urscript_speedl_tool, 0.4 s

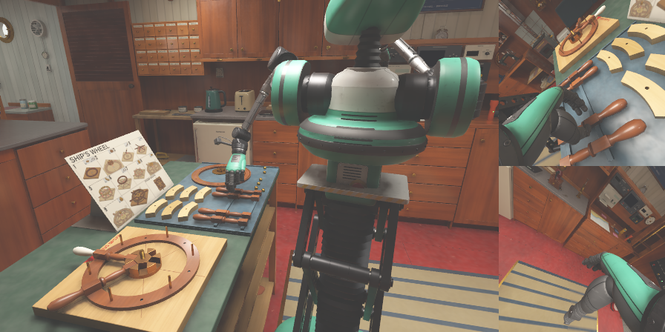R 549 86 1368, 0 100 0, 42 0 91, 96, tips 15 -12 123, 21 106 124, 4 106 125, -13 107 122, -28 104 102. L -76 490 1113, 1 100 -1, 23 0 97, 25, tips 14 -27 124, 23 -67 126, 6 -67 126, -10 -40 66, -22 -40 59. Base. Camera 558, -1 34 94, 100 2 0

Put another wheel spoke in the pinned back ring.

speedl(in_tool([0.000, 0.000, 0.000, 0.00, 0.00, 0.00]), a=5) # right
rq_move(0) # right
set_thumb([0.000, 0.000, 0.000]) # right
set_index([0.000, 0.000, 0.000]) # right
set_middle([0.000, 0.000, 0.000]) # right
set_ring([0.000, 0.000, 0.000]) # right
set_little([0.000, 0.000, 0.000]) # right
speedl(in_tool([0.003, 0.000, 0.012, -0.01, 0.03, 0.00]), a=5) # left
rq_move(187) # left
set_thumb([0.000, 0.000, 0.000]) # left
set_index([0.000, 0.000, 0.000]) # left
set_middle([0.000, 0.000, 0.000]) # left
set_ring([0.000, 0.000, 0.000]) # left
set_little([0.000, 0.000, 0.000]) # left
set_base([0.000, 0.000, 0.000])
